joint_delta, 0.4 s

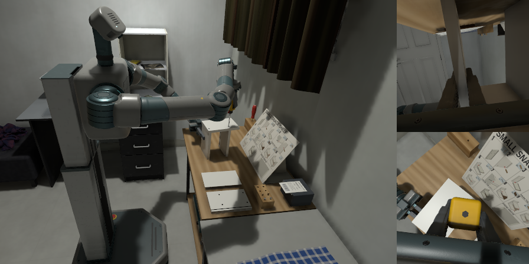R joints 84 -7 -72 72 -116 88 -144, 677 219 353, 30 23 -93, 63 -78 1, 42. L joints 46 56 -90 75 7 65 43, 540 240 121, 15 -99 0, 99 15 0, 16. Torso joints 755. Base. Camera 263 -1051 909, 15 86 -50, 99 -15 4

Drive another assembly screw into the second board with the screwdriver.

R492499494499489496524490 L495504505511506486489485 B500500500
